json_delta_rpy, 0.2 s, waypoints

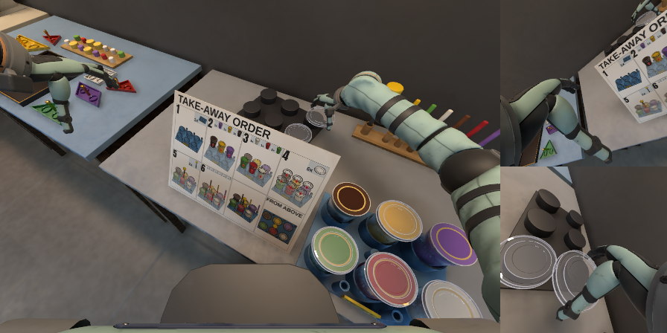R 650 -247 85, 1 -1 -100, 96 29 1, 81, tips 13 -17 100, 19 90 101, 3 102 98. L 416 294 326, 0 -1 -100, -97 24 0, 81, tips 13 24 95, 18 -102 96, 3 -103 97. Base. Head 0 52. Camera 109 0 584, 55 0 -83, 0 -100 0

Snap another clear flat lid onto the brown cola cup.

{"right": {"position": {"x": -39.9, "y": -0.6, "z": 11.3}, "rotation": {"roll": 0.4, "pitch": 0.5, "yaw": 8.9}, "thumb": {"thumb_x": 0.1, "thumb_y": 5.0, "thumb_z": 1.9}, "index": {"index_x": -0.3, "index_y": -5.4, "index_z": 1.4}}, "left": {"position": {"x": 0.2, "y": 0.1, "z": -0.1}, "rotation": {"roll": 0.1, "pitch": 0.0, "yaw": 0.0}, "thumb": {"thumb_x": 0.0, "thumb_y": 0.2, "thumb_z": -0.1}, "index": {"index_x": -0.3, "index_y": 0.2, "index_z": 0.2}, "middle": {"middle_x": 0.4, "middle_y": 0.1, "middle_z": 0.4}}}
